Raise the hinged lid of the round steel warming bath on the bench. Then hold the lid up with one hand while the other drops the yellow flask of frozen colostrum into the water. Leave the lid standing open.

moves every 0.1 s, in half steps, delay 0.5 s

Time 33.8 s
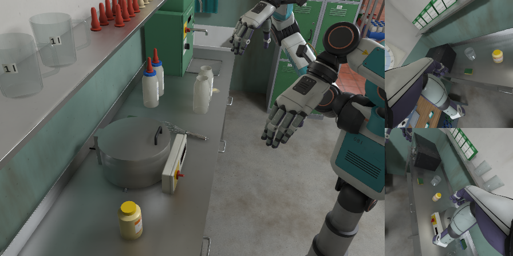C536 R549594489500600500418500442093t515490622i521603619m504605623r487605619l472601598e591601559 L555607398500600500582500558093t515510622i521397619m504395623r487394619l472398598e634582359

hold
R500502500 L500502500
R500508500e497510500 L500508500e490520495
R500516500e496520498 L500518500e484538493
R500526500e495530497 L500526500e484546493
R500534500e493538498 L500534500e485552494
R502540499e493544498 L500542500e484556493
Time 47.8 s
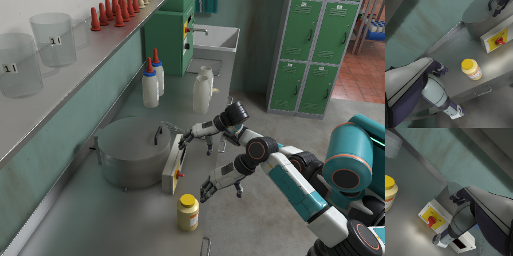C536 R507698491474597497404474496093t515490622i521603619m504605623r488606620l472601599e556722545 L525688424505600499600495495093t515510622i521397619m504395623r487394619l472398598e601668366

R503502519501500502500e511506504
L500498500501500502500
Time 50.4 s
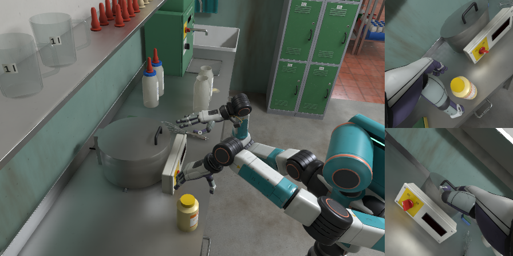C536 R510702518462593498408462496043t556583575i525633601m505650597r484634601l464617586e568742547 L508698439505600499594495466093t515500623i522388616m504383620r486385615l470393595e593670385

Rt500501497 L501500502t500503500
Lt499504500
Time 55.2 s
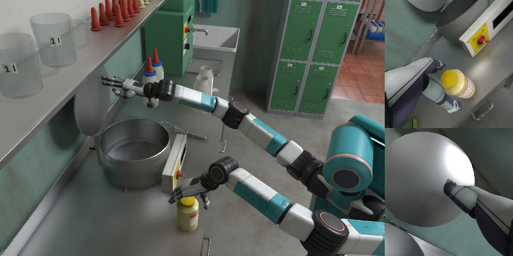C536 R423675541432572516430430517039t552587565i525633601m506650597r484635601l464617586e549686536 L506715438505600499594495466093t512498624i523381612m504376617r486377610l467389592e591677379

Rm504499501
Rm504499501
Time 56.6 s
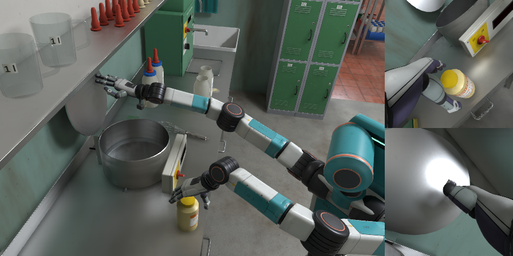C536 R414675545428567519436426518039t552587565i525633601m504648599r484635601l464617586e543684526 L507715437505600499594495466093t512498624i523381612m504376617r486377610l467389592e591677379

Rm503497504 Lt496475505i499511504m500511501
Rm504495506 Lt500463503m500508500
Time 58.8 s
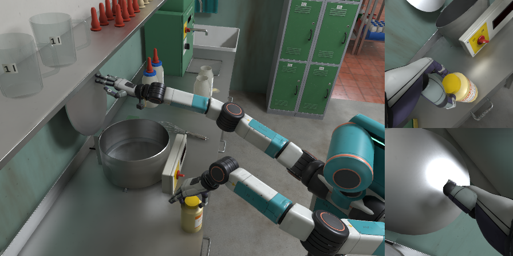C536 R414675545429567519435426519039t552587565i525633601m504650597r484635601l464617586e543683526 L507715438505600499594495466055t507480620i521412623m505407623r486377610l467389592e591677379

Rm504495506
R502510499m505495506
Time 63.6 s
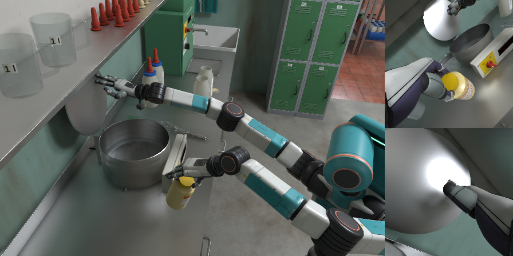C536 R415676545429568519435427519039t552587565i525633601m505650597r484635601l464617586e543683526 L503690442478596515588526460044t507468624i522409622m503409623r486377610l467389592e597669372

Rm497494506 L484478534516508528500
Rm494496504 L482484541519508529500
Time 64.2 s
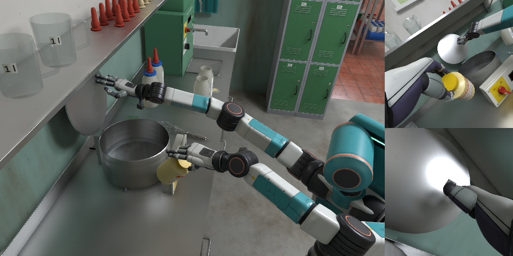C536 R415676545429568519435427519039t552587565i525633601m507649598r484635601l464617586e543683527 L500678448455583532573555460044t507468624i522409622m503409623r486377610l467389592e599667369

Rm501495506 L471512561516506528500e453610550
Rm504495506 L474512562516506525500e464604557
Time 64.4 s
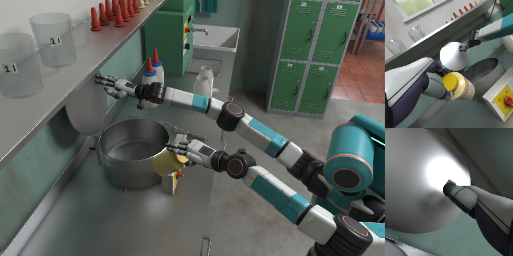C536 R415676544429568519434427518039t552587565i525633601m504649598r484635601l464617586e543683527 L498676454446574541564567462044t506468624i522409622m503409623r486377610l467389592e597670371

Rm507496505 L480512548512504521500e474586553
Rm507498503 L488514526506502513500
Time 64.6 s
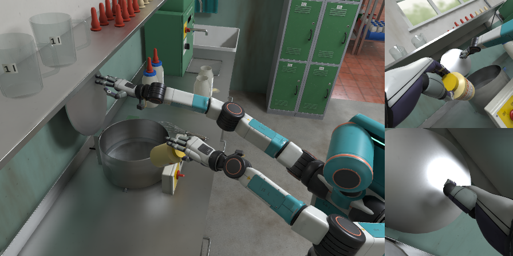C536 R415676544430568519434427518039t552587565i525633601m502649597r484635601l464617586e543683527 L495676462441566546555575464044t506468624i522409622m503409623r486377610l467389592e592678374

Rm507497503 L494506515505502509500
Rm505499500 L493510514506502508500
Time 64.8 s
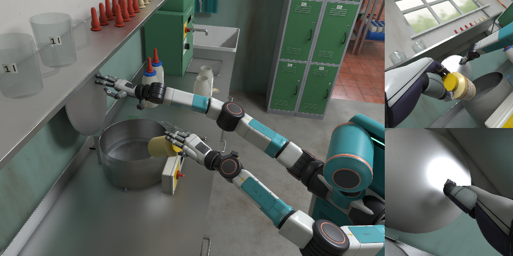C536 R415676544430568519434427518039t552587565i525633601m501649597r484635601l464617586e543683527 L493677467437559551549581466044t506468624i522409622m503409623r486377610l467389592e589684376

Rm502501498 L492508512506500508500e496526517
Rm500504494 L494508515504502507500e499506511
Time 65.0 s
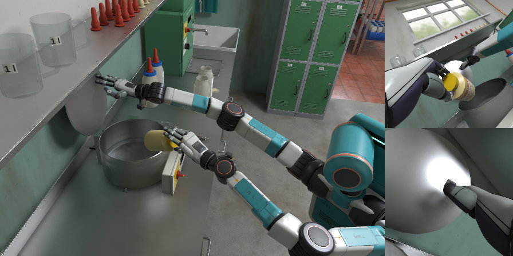C536 R415676545430568519434427518039t552587565i525633601m503649598r484635601l464617586e543684527 L489679476434549557539587471044t506468624i522409622m503409623r486377610l467389592e584698385

Rm498502496 L498518513504502507500e498508510
Rm496501498 L498530510e500518506
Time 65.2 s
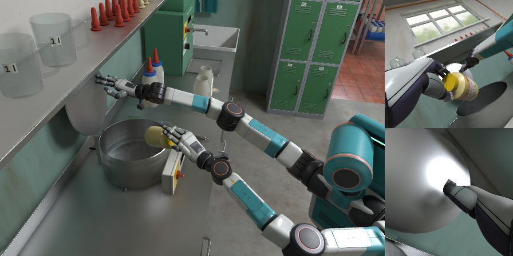C536 R415676545429568519435427519038t552587565i525633601m506648599r484635601l464617586e543683527 L488680478432546557536589471044t505468624i522410622m503409623r486377610l467389592e584700386

Rm495499501 L500530506e498522504
Rm496496506 L500524503503500503500e500520500
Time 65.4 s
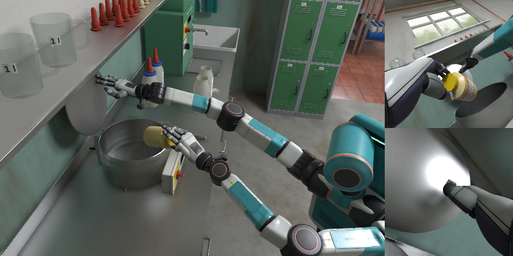C536 R415676545429568519435427519039t552587565i525633601m507649598r484635601l464617586e543684527 L487682479432543559534590473044t505468624i522410622m503409623r486377610l467389592e583704389

L501512502e500518500
Rm499495506 L503504500503500503500e498516501
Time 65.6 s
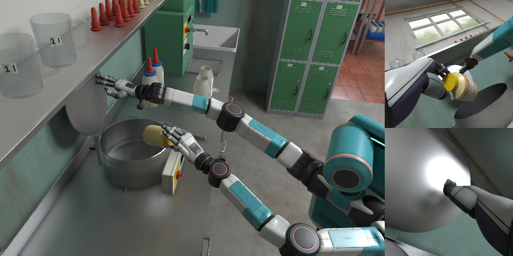C536 R415676545430568519434427519040t552587565i525633601m506651596r484635601l464617586e543684527 L487682481431542559532591473044t505468624i522410622m503409623r486377610l467389592e583703390

Rm501495506 L503496500e500510500
Rm503494507 Le500508500
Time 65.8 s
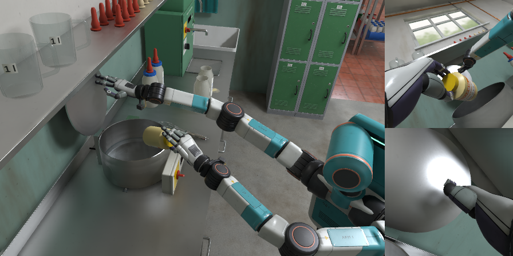C536 R415677545430569519434427519040t552587565i525633601m504652593r484635601l464617586e543684527 L486687482431541560531591474044t505468624i522410622m503409623r486377610l467389592e583705391

Rm505495506
Rm505495506
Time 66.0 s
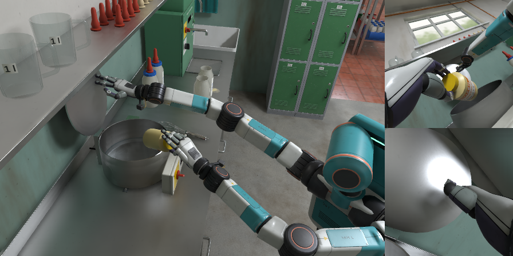C536 R415676545430569519434427518040t552587565i525633601m502651595r484635601l464617586e543684527 L486690482431540560531592474044t505468624i522410622m503409623r486377610l467389592e583706391

Rm505495505
Rm504496505 L498498501501500502500
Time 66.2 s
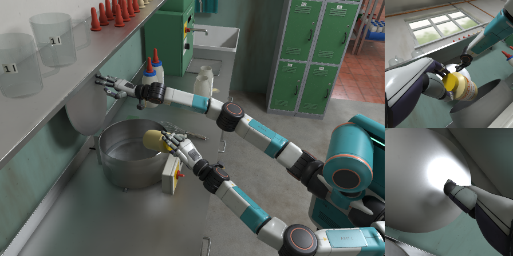C536 R415676545430568519434427518039t552587565i525633601m502650597r484635601l464617586e543683527 L486690482431540560530592474044t505468624i522410622m503409623r486377610l467389592e583706390

Rm503496505 L496500501499498498500
Rm501496504 L494502502497498497500e503460500
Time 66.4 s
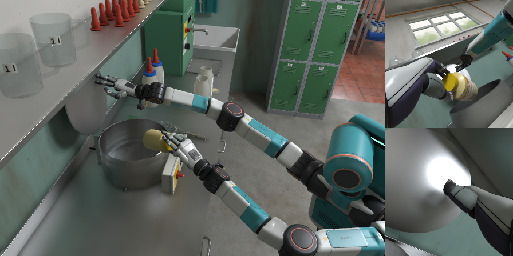C536 R415676545430569519434427518039t552587565i525633601m503650597r484635601l464617586e543684527 L486690482431540560530592474044t505468624i522410622m503409623r486377610l467389592e583706390

Rm500496504 L494502500497498497500e504442502
Rm499501498 L495500497497496497500e504460502
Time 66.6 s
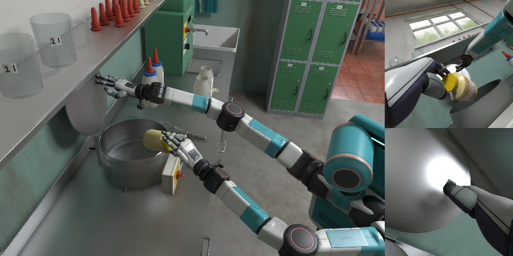C536 R415676545430568519434427519039t552587565i525633601m505650597r484635601l464617586e543684527 L486690482431540560530592474044t505468624i522410622m503409623r486377610l467389592e583706390

Rm498504493 L497500497e503492497
L499504498500498500500e499508498
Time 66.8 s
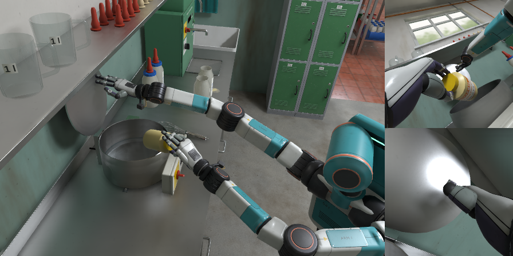C536 R415676545430568519434427519039t552587565i525633601m506650597r484635601l464617586e543684527 L486690482431540560531591474044t505468624i522410622m503409623r486377610l467389592e583705391

Rm498504493 L499508498e500510497
Rm499504493 L503504500e499506498
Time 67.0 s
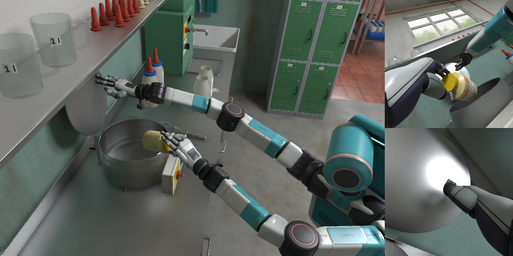C536 R415676545430568519434427519039t552587565i525633601m506649598r484635601l464617586e543684527 L485691483431542559533591473044t505468624i522410622m503409623r486377610l467389592e583701391

Rm500504494 L503504500e499508498
Rm502500499 Le499508498
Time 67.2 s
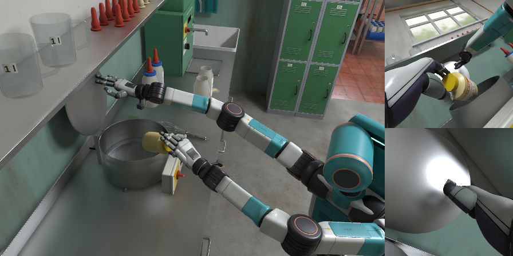C536 R415676545430568519434427519039t552587565i525633601m505649598r484635601l464617586e543683527 L485691482431545557535590472044t505468624i522410622m503409623r486377610l467389592e584696391

Ri501503496m503494508
Ri502505494m504488515
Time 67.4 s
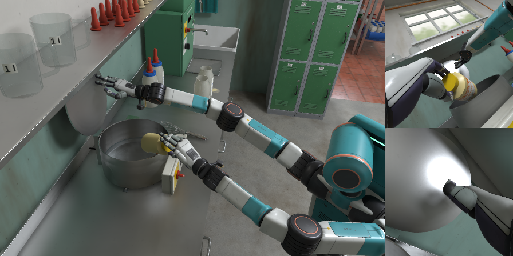C536 R415677545430569519434427519041t552587565i525633601m504652594r484635601l464617586e543684527 L484692482431546556536589471044t505468624i522410622m503409623r486377610l467389592e584696391

hold
Rt501501500i500499500m503491511 L502498499
